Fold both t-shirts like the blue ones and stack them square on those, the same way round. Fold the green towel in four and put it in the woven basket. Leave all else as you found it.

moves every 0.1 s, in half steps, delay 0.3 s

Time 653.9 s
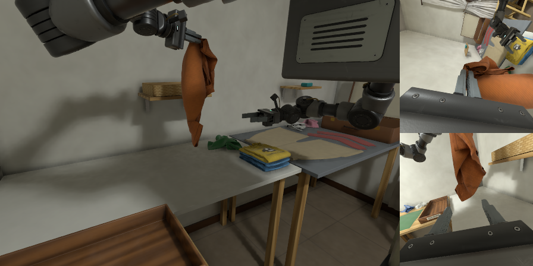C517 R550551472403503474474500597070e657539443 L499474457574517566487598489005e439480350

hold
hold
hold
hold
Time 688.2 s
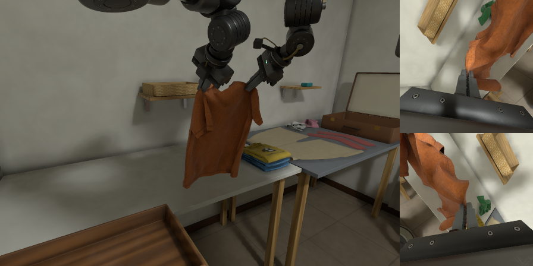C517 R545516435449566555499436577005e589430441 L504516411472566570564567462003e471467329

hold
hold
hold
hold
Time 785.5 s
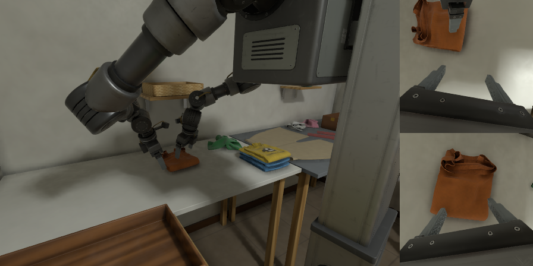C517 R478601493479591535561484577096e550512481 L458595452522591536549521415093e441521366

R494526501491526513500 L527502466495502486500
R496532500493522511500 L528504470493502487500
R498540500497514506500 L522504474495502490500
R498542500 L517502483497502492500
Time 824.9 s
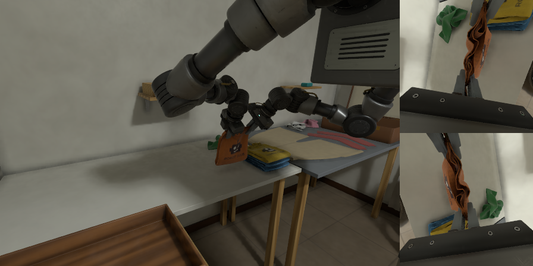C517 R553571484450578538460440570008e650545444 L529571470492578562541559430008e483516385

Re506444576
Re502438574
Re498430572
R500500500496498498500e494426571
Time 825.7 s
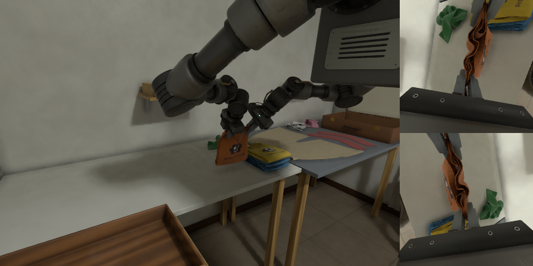C517 R553571484450578537460441570008e652520473 L529571470492578562540559430008e483515385

hold
R498498500 L500500498
hold
hold
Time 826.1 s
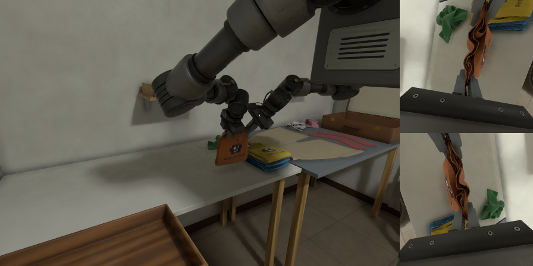C517 R553572484450579537459441570008e652517476 L529571470492578562541559430008e483516385

R500500498
L500498500e496492502
R500490498e502490500 L500488500e496482502
R500474500500500500500e502474500 L500472500e498470502
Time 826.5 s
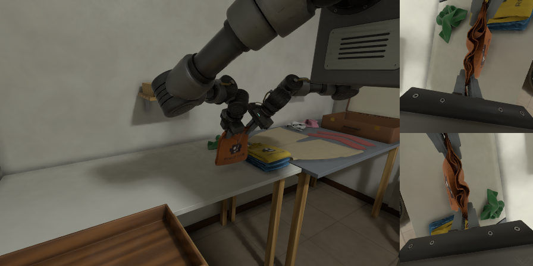C517 R553571484451579537459442570008e651517476 L529572470492578562541559430008e483516385

R500458500e500460502 L500460500e500460500
R502456500e500454502 L502456500e500456500
R502462500e500462500 L502464500e500462500
R500480500e500478500 L502478500e500478500
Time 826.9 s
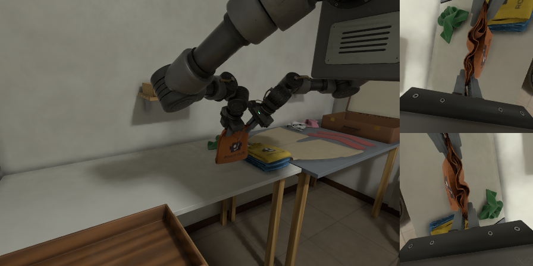C517 R553567484450579537459441570008e651512476 L529567470492578562541559430008e483510385

R500494500
hold
hold
hold
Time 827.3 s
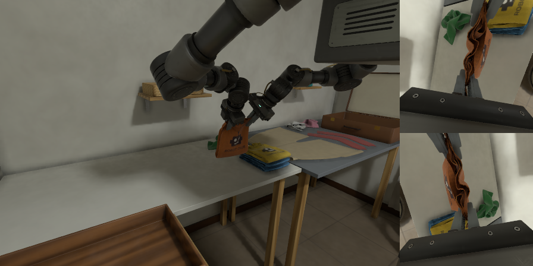C517 R553562483450579537459441570008e651507476 L530562470492578562540559430008e483505385

hold
hold
hold
hold
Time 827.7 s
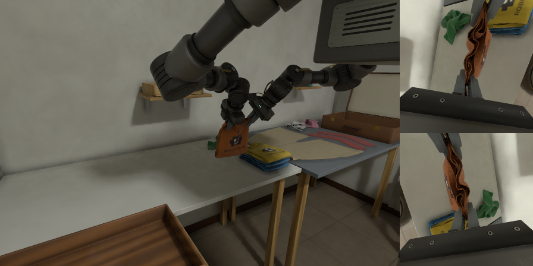C517 R553562484450579537459441570008e651507476 L529562470492578562541559430008e483505385

hold
hold
hold
L502500498
R504498498502498500500 L505498494500498500500
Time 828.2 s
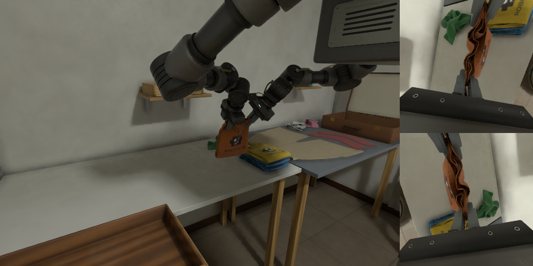C517 R553562484450579537459441570008e651507476 L529562470492578562541559430008e483505385

R507496493504496498500 L511496487502494500500
R513494489506492497500 L518494480504488500500
R515490487508490497500 L524492476506486499500
R517490487510490495500 L528492474506484499500
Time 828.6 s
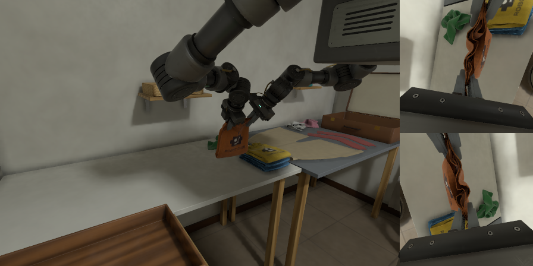C517 R554561483450578538458440569008e652507476 L530561469491578562542559431008e484506385

R515490487510490495500 L528492474504484502500
R513492487510488497500 L526494474504484502500
R515492487510488497500 L526492474506484501500
R515492487510490495500 L526492474506484499500
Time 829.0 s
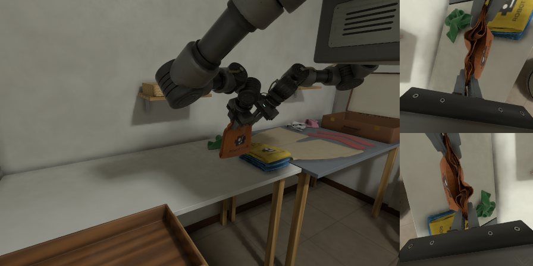C517 R557560480450577539452437562008e654506477 L536560464484576564548562438008e489512384

R515490485510490495500 L528490474506484499500
R515492485510490495500 L526492474506484501500
R515492487508488497500 L524490474506484501500
R511494491508492497500 L518492478504486502500
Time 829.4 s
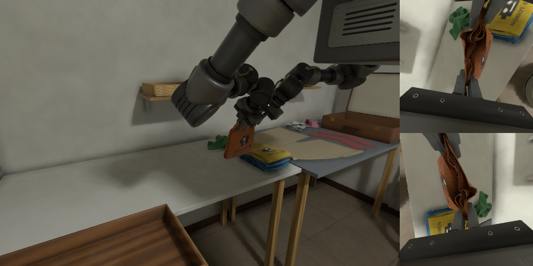C517 R560558478448575541446435553008e657505477 L541558458478573564555564446008e500524379

R507496493506494497500 L515496485504490500500
L507498493
R502500500
R500500500 L500500500500500500500
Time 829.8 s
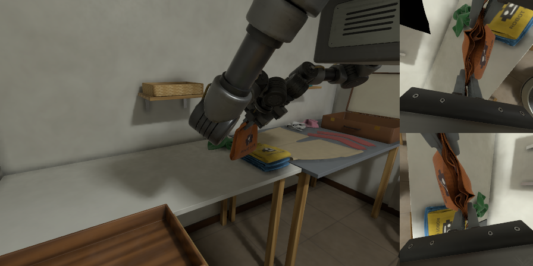C517 R562556475447574541442433546008e659504478 L545557454471571564559566453008e509531375

hold
hold
R502500500 L502498500
hold
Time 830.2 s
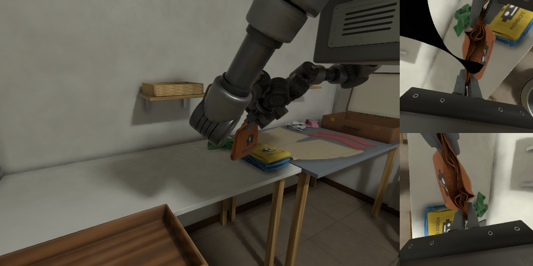C517 R562556475447574541442433546008e659504478 L545557454470570565559567454008e509531375

hold
hold
B500500495
B500500482
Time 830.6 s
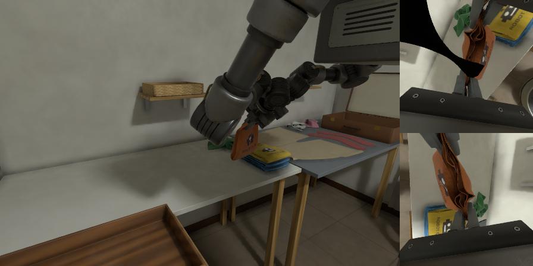C517 R562556475447574541442433546008e659504478 L545556454470570564559567454008e509531375

B500500465
B500500449
L504500502 B500500437
R504500502 L504500502 B500500429
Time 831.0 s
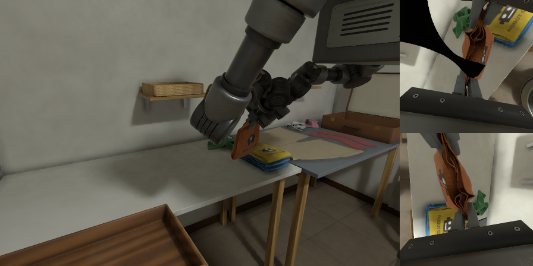C517 R568556477449574544444433549008e665504476 L550556457474570566557567451008e510531380

R504500500 B500500429
B500500432
B500500441
B500500452
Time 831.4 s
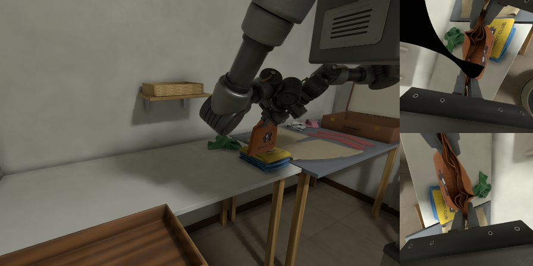C517 R593557484458574553454433559008e688504463 L571557467486570570546567442008e517531399

B500500469
R496500500 B500500486
R494500501 L496500498
hold
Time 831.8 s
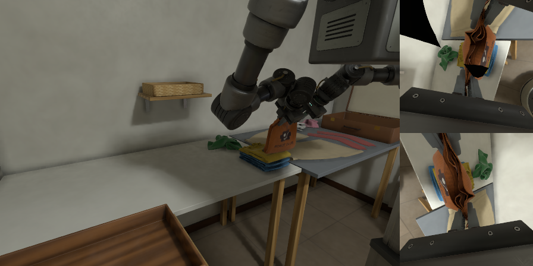C517 R612556485466574558463433564008e703504451 L588556471496570571538567436008e525531412

hold
hold
hold
hold
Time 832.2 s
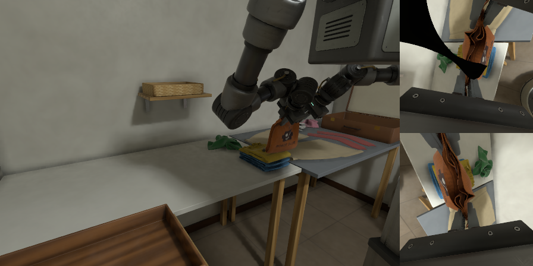C517 R612556485467574558463433564008e703504451 L588557471497570571537567436008e525531412

hold
R498508500498500500500 L502508496
R498518500496498498500 L503518492498498498500
R500528502496498496500 L503526494496496498500
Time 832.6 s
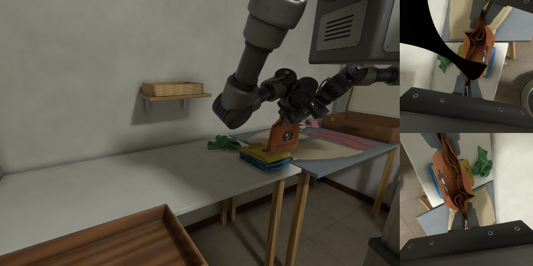C517 R612556485467574558463433564008e703504451 L588557471497570571537567436008e525531412

R499530506494498497500 L502532498494496497500
R495532510492498497500 L497532506492496497500
R491528517492500497500 L489530517490496499500
R488524523492500497500 L486526525490498499500
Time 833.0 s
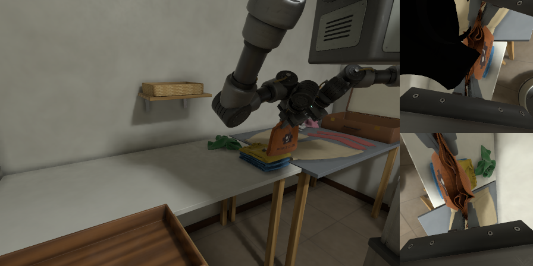C517 R611561485467577555461436566008e702505450 L589561470496572569540565435008e524529415

R484518527492500497500 L484518529492500497500
R484516529492502499500 L482516530492502497500
R484516529492502499500 L483516532492502497500
R484514529492500499500 L483514532492500499500
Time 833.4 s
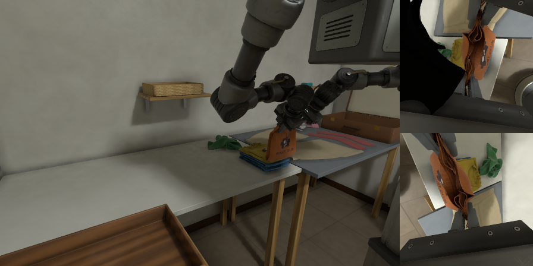C517 R609566490469580551459440569008e697505452 L586566475496576565542560432008e522525419

R484514529492500497500 L483514532492500499500e484468529
R484516529492500497500 L484516529492500499500e486470529
R484516527492500499500 L483516532492500499500e486472525
R486518527492500499500 L484520529490500497500e491482515
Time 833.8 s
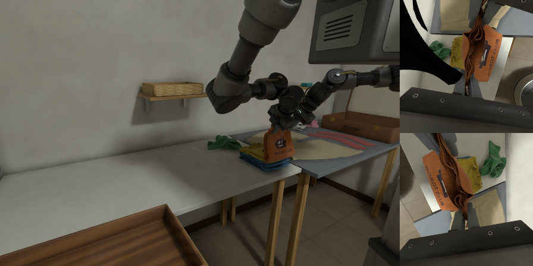C517 R606570496470583546459445573008e691505454 L583570481497579561542556429008e519519425

R486518525492498499500 L484520529492500497500
R486520527492498497500 L484520527492500499500
R486520525492498497500 L484518525492500499500
R488516521492500499500 L488514521492500499500
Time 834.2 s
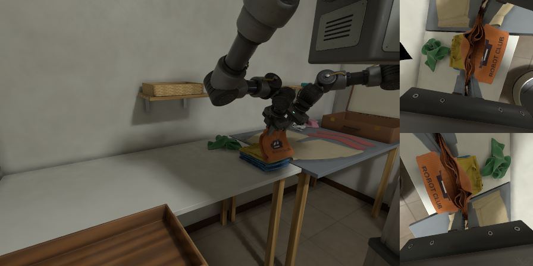C517 R603574502471586541458450575008e685503456 L580574488498583556543551426008e517514429

R493512513494500499500 L491512517
R497504506
hold
L500498498
